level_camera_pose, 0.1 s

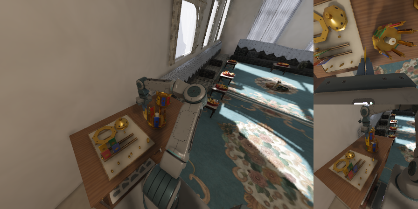R -88 535 624, -1 100 -1, 83 1 55, 3. Base. Camera 796, 1 61 79, 100 -1 0
R478634406499600499583501555003 B500500500

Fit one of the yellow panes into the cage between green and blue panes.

R484631413500600500576500565000
